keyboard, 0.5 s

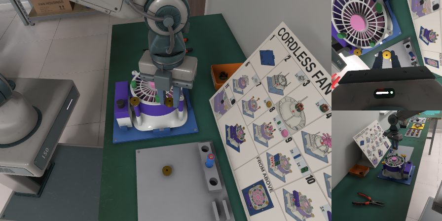R -9 391 341, 0 100 -1, 96 0 -29, 22. Camera 542, -4 78 62, 100 5 0

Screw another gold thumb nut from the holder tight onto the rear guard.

> d27 f11 w38 q51 j1 x22
